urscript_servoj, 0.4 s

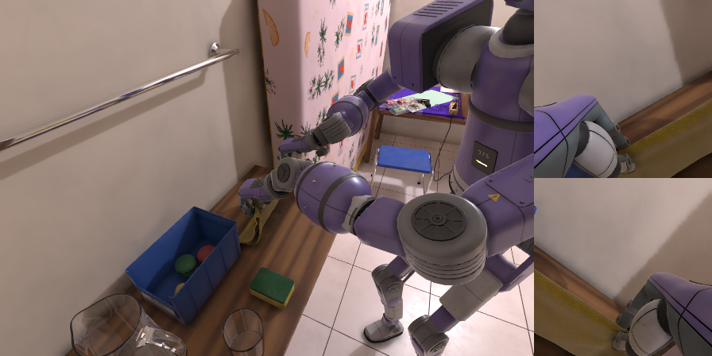R joints 4 54 -11 135 -7 -88 84, 372 -357 115, 17 -16 -97, 71 -66 24, 0, tips 14 37 124, 22 50 126, 3 49 125, -12 47 122. L joints 89 2 -91 76 -142 43 -132, 513 -208 114, 5 -18 -98, -72 67 -16, 0, tips 15 -35 124, 21 -50 126, 4 -48 124, -12 -47 122. Torso joints 454. Camera 610 345 622, -19 -79 -59, -96 28 -7
servoj([0.0742, 0.9481, -0.1922, 2.3646, -0.1137, -1.5339, 1.4583]) # right
rq_move(255) # right
set_thumb([0.014, 0.037, 0.124]) # right
set_index([0.022, 0.050, 0.126]) # right
set_middle([0.003, 0.049, 0.125]) # right
set_ring([-0.012, 0.047, 0.122]) # right
servoj([1.5456, 0.0424, -1.5843, 1.3289, -2.4783, 0.7437, -2.3029]) # left
rq_move(255) # left
set_thumb([0.015, -0.035, 0.124]) # left
set_index([0.021, -0.050, 0.126]) # left
set_middle([0.004, -0.048, 0.124]) # left
set_ring([-0.012, -0.047, 0.122]) # left
set_torso([0.454])

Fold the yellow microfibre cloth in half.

servoj([-0.0275, 0.8178, -0.3759, 2.3565, -0.4410, -1.5192, 1.5509]) # right
rq_move(254) # right
set_thumb([0.022, 0.080, 0.098]) # right
set_index([0.017, 0.022, 0.110]) # right
set_middle([0.006, 0.035, 0.117]) # right
set_ring([-0.012, 0.046, 0.122]) # right
servoj([1.4297, 0.1823, -1.6174, 1.5201, -2.6553, 0.7672, -2.1954]) # left
set_thumb([0.021, -0.081, 0.098]) # left
set_index([0.018, -0.023, 0.110]) # left
set_middle([0.006, -0.036, 0.117]) # left
